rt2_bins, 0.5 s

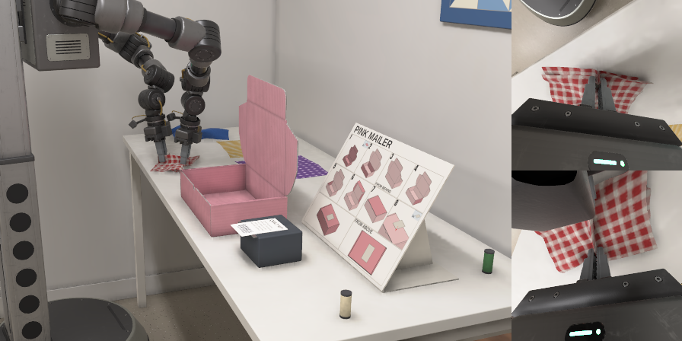R 449 -18 801, -12 13 -98, 76 64 0, 3. L 396 44 801, 11 -14 -98, 76 65 0, 7. Base. Camera -375 -2002 1412, 47 84 -29, 87 -49 1

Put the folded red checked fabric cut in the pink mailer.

0 129 128 150 128 128 130 241 128 128 150 128 128 128 243 128 128 128
